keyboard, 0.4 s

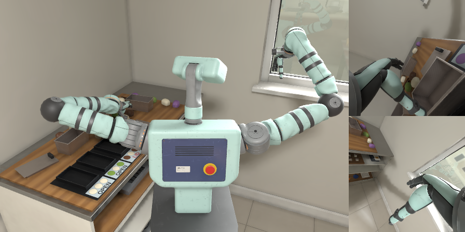R 461 446 1249, 0 100 0, 0 0 100, 81, tips 13 -10 103, 18 89 104, 3 90 105. L -263 702 1337, -13 91 40, -42 31 -85, 81, tips 11 23 96, 17 -102 96, 3 -99 99. Base. Camera 849, 0 47 88, 100 1 0

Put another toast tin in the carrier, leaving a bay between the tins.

L> a56 r13 w42 k9 q1 l1 thumb 0 -1 0 index 0 3 2
